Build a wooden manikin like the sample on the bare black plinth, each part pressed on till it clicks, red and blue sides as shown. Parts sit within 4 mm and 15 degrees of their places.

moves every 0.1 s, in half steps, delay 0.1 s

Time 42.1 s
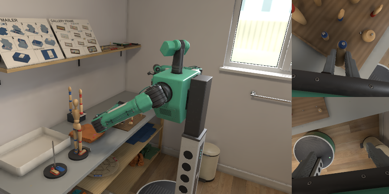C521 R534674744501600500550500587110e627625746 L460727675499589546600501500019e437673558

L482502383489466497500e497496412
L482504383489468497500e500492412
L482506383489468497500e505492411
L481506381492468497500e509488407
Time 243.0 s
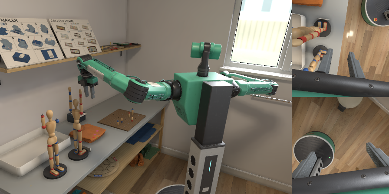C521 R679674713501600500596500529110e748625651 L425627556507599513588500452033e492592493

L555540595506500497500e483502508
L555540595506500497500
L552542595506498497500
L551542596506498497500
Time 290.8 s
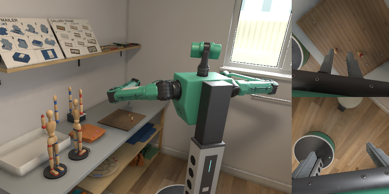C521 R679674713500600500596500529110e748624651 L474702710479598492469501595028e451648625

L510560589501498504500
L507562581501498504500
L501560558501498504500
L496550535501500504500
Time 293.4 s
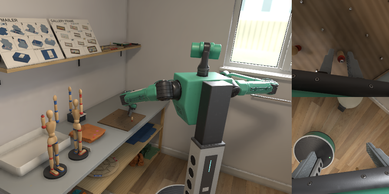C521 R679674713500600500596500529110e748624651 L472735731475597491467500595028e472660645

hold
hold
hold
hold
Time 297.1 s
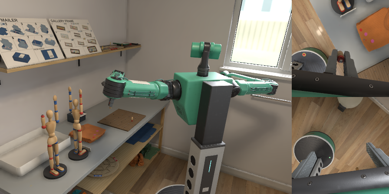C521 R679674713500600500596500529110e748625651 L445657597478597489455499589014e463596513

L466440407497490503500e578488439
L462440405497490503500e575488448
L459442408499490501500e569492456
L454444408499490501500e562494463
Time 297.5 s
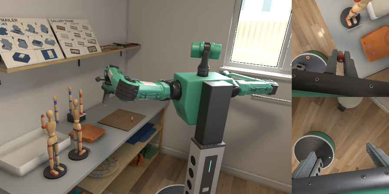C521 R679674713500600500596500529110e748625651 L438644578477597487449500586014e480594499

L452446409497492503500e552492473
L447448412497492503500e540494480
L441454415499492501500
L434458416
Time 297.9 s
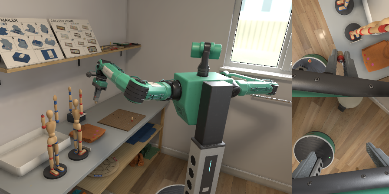C521 R679674713500600500596500529110e748625651 L428633559477596485444500583014e492592493

L428462419499496501500
L421468423
L417476428
L411482430499502501500e472502514
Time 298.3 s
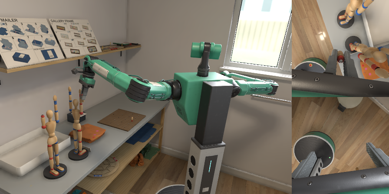C521 R679674713500600500596500529110e748625651 L412626543478596485442500581014e494591492

L408486433e462504518
L405492439499504501500
L403498442499504501500
L400506445499506501500
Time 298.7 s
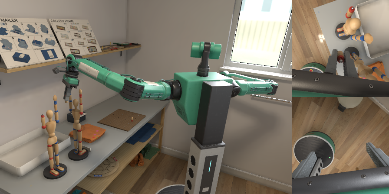C521 R679674713500600500596500529110e748625651 L393623529478596485443500582014e486592496

L403512450499506501500
L411522456500506500500
L422530464500506500500
L445536476499504501500
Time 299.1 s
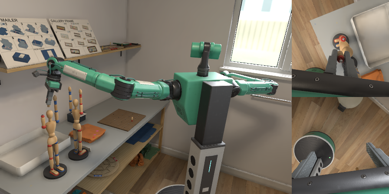C521 R679674713500600500596500529110e748625651 L376626519478597486446500584014e474594504

L468536487
L487522496499502501500
hold
L503498500
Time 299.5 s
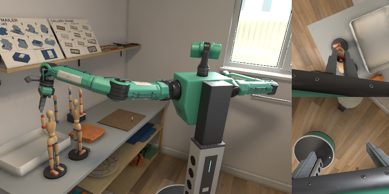C521 R679674713501600500596500529110e748625651 L367633516477596486448500586014e469597507

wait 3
L503498500
hold
L503498500
hold
hold
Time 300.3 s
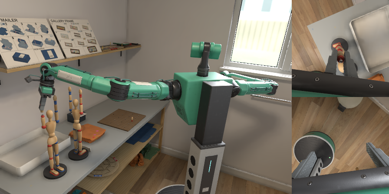C521 R679674713501600500596500529110e748625651 L367633516477596486448500586014e469597507

L503506500
L504512499
L503510497
L501508499
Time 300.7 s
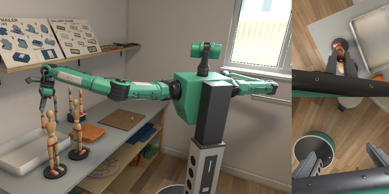C521 R679674713501600500596500529110e748625651 L368634516477596486449500586014e469597507

L501508499
L501508499
L501510499
L501514499
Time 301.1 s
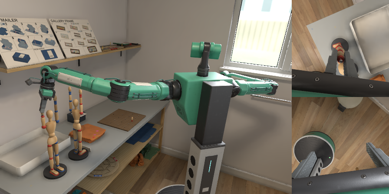C521 R679674713500600500596500529110e748625651 L368636516477596486448500586014e469598507

L501518499
L501522499
L499522499
L497520500
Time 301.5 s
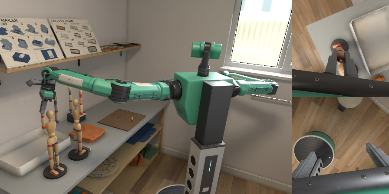C521 R680674713500600500596500529110e748625651 L368637516476596486448499586014e470599506

L499508501
L500496503
L500494500
hold
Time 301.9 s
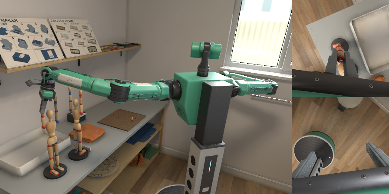C521 R679674713501600500596500529110e748625651 L367637516477596486448500586014e469599506

L504492499
hold
hold
hold
L503496500
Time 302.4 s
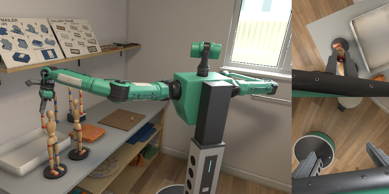C521 R679673713501600500596500529110e748625651 L367637516478597486449500586014e469599506

L503498500499500501510
hold
hold
hold
L501496499
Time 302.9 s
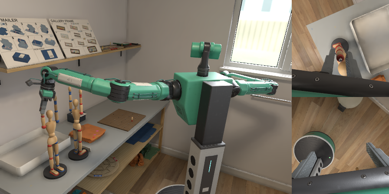C521 R679674713500600500596500529110e748625651 L367637517477596486449500586024e469599506

L507474501
L517450506
L541438516501506499500
L564442524504516496500
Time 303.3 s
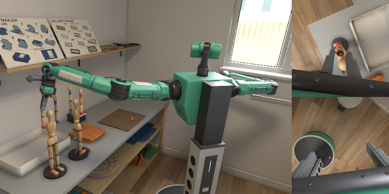C521 R679674713501600500596500529110e748625651 L369631518477596486449500586024e470597506

L588468531504524493500
L600498538504530493500
L605520543504534490500
L606530547503536489500
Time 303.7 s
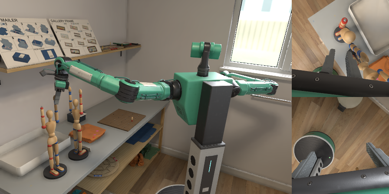C521 R679674713501600500596500529110e748625651 L388626525479597492465500594024e480595499

L603538553503536489500
L599540557503536489500
L593542560501536487500
L592542564501538487500
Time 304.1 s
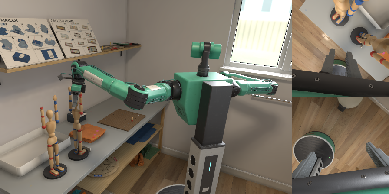C521 R679674713501600500596500529110e748625651 L408634536485599498491501600024e492600491

L585540568501538487500
L579540577501538487500
L570538582500538489500e484518504
L565538588500538489500e470514513
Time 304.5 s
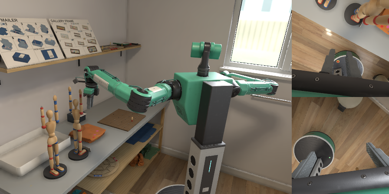C521 R679674713500600500596500529110e748625651 L425642552493600501518501598024e496603489

L556536594499538490500e455512520
L551534599497538492500e441504531
L544532601497538492500e431504538
L541534601499536493500e426508545
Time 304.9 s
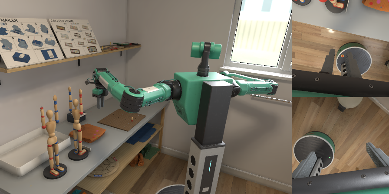C521 R679674713500600500596500529110e748625651 L436649569498600500541501591024e487605493

L536532602499536493500e419508555
L534532602499536496500e416506566
L532532601499534496500e416506575
L532534603500534497500e416514583
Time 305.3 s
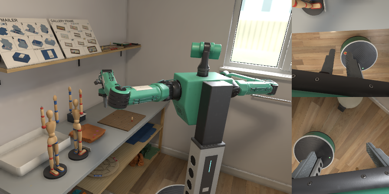C521 R679674713501600500596500529110e748625651 L443656591502600498564500577024e470606504

L531536602499534499500e419518586
L531536602500534500500e423520599
L532538601501534499500e430524603
L531538599501534499500
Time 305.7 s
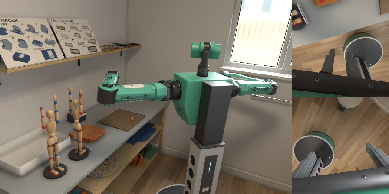C521 R679674713501600500596500529110e748625651 L449663613503600495581501559024e453609523

L531538599500532500500
L534540599500532500500
L534542599503532500500
L534544599503534500500
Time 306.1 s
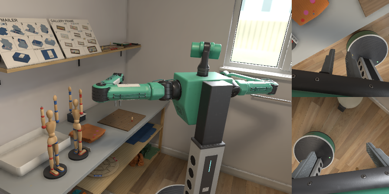C521 R679674713501600500596500529110e748625651 L456673637502600494594500535024e441615546

L534544596503532500500
L536546596503532500500
L535546595504532501500
L534548596504532501500
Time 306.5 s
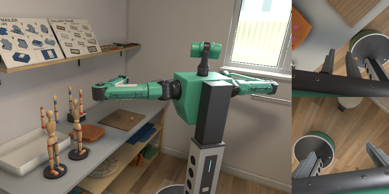C521 R679674713501600500596500529110e748624651 L463683658501600495599500512024e435623569

L532548595503532500500
L535550595503532500500e511534602
L535552592503530500500
L535552592504530501500
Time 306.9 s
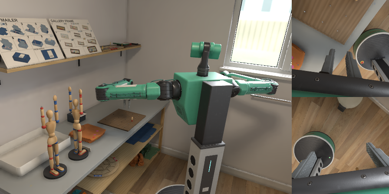C521 R679674713501600500596500529110e748624651 L470692676500600496600499491024e437632592

L532556589504530501500
L532560586504530499500
L529564581504526499500
L527566572503524500500
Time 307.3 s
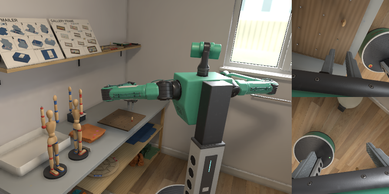C521 R679674713500600500596500529110e748624651 L478706698500600498594499467024e442640611

L518562552504518501500
L511552531503510500500e523520534
L503532511503504500500
L499510501
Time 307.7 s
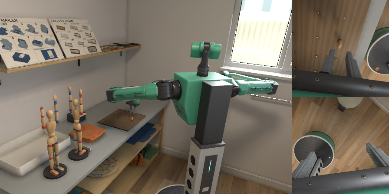C521 R679674713500600500596500529110e748624651 L481718708500600499590500457024e449646623

hold
hold
hold
hold
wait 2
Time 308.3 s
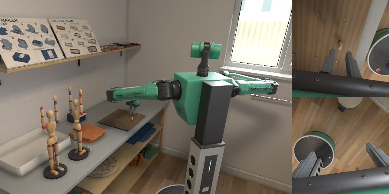C521 R679674713500600500596500529110e748624651 L481719708500600500590500457024e449647623

hold
L497528497
L496556496
L497562494
L497548497
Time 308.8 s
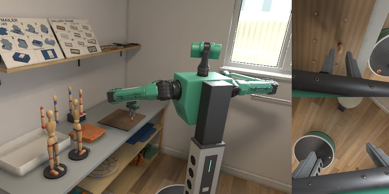C521 R679674713500600500596500529110e748624651 L481727708500600500590500457024e450649623

L500536497
L501524499
L501512499
hold
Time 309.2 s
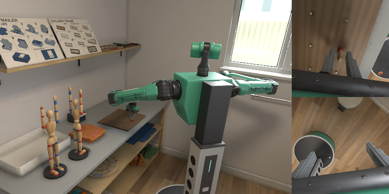C521 R679674713500600500596500529110e748624651 L481734708500600500590500457024e452653624

hold
L499498499500500500476
hold
hold
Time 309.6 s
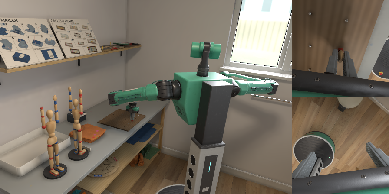C521 R679674713500600500596500529110e748624651 L481734708500600500590500457011e452653624

L500498497
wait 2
L499482499
L497466494
L494452480
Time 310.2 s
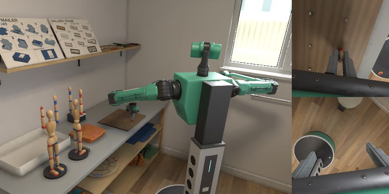C521 R679674713500600500596500529110e748624651 L481733708500600500590500457011e452653624

L492444463e475468472
L486436441
L482436419
L476436405497502500500
